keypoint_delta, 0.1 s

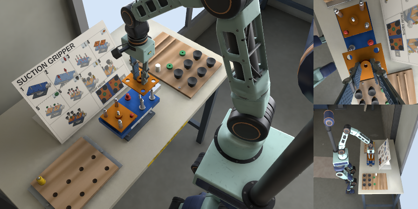R -57 794 681, 0 100 0, -78 0 63, 27. Base. Camera 1794, 0 82 57, 100 0 0

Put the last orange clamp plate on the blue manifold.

R495518486480500514520500482 B500500500
